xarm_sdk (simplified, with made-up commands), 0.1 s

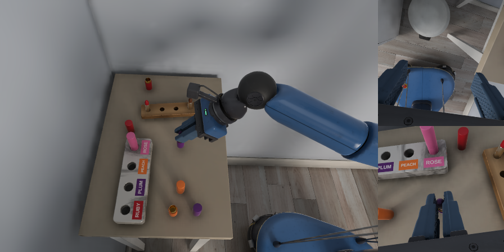R 535 -437 76, 65 -7 -76, -10 -99 0, 12. L 519 -64 130, 7 -8 -99, -10 -99 7, 94. Camera 593 -148 612, -13 -50 -86, -98 18 5
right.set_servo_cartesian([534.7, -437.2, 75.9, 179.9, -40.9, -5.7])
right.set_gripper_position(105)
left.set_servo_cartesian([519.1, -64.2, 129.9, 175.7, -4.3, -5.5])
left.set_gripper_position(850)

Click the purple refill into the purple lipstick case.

right.set_servo_cartesian([534.5, -436.7, 73.3, 179.9, -40.9, -5.7])
right.set_gripper_position(0)
left.set_servo_cartesian([518.6, -64.0, 129.9, 175.7, -4.4, -5.5])
